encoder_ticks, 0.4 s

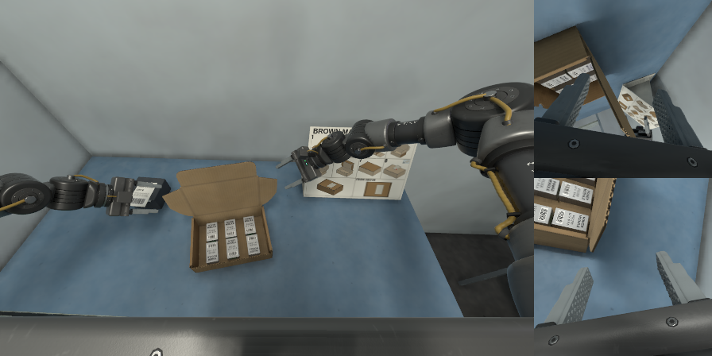R joints 91 25 -130 86 -7 22 -143, 573 -60 190, 1 72 -69, 81 39 43, 70. L joints 79 75 -113 104 -18 18 12, 481 368 188, 35 -66 -67, 85 -8 52, 70. Torso joints 864. Base. Head 0 52. Camera 125 0 753, 62 0 -79, 0 -100 0
3079,2330,574,3025,1969,2293,415,70,2947,2900,761,3230,1840,2252,2189,70,864,0,0,2048,2049,2639

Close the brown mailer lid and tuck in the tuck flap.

3062,2228,590,2791,1884,2563,530,70,3001,2783,775,3051,1663,2443,2314,70,864,0,0,2048,2049,2639
